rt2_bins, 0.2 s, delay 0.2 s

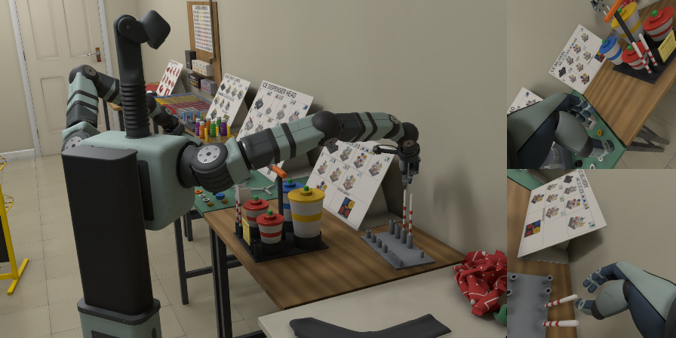R 577 -595 216, 1 0 -100, 100 -1 1, 20, tips 13 23 104, 20 56 106, 5 56 105, -8 34 55. L 534 140 228, 2 1 -100, -64 77 -1, 54, tips 13 -6 104, 18 -72 106, 3 -73 105, -10 -73 102. Base. Camera -1095 -905 813, 85 42 -31, 43 -90 -5

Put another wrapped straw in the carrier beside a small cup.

0 127 128 115 128 128 128 191 128 128 128 128 128 128 128 128 128 128 128 128 128 128 128 128 128 128 84 128 128 128 128 128 128 128 128 128 128 128 128 128 128 128
